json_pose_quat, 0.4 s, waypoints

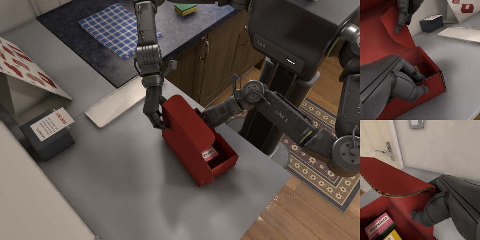R 553 -74 138, -15 69 -71, 98 21 0, 13, tips 13 26 103, 19 53 104, 5 50 103, -8 34 52, -18 33 47. L 419 -48 51, 4 -40 -92, -97 22 -14, 0, tips 14 -34 103, 20 -43 106, 6 -43 104, -8 -36 47, -18 -35 42. Base. Camera 886 275 841, -42 -39 -82, -70 71 2
{"right": {"position": [0.553, -0.074, 0.138], "rotation": [0.299, -0.579, -0.720, -0.240], "gripper": 0.013, "thumb": [0.013, 0.026, 0.103], "index": [0.019, 0.053, 0.104], "middle": [0.005, 0.050, 0.103], "ring": [-0.008, 0.034, 0.052], "little": [-0.018, 0.033, 0.047]}, "left": {"position": [0.419, -0.048, 0.051], "rotation": [0.108, 0.600, -0.773, 0.174], "gripper": 0.000, "thumb": [0.014, -0.034, 0.103], "index": [0.020, -0.043, 0.106], "middle": [0.006, -0.043, 0.104], "ring": [-0.008, -0.036, 0.047], "little": [-0.018, -0.035, 0.042]}, "base": [0.000, 0.000, 0.000]}

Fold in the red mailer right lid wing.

{"right": {"position": [0.555, -0.074, 0.138], "gripper": 0.000, "thumb": [0.013, 0.041, 0.099], "index": [0.018, 0.041, 0.102], "middle": [0.005, 0.042, 0.101], "ring": [-0.008, 0.034, 0.049], "little": [-0.018, 0.035, 0.044]}, "left": {"position": [0.418, -0.048, 0.047], "rotation": [0.109, 0.600, -0.774, 0.171], "thumb": [0.019, -0.071, 0.077], "index": [0.013, -0.019, 0.091], "middle": [0.003, -0.026, 0.093]}}
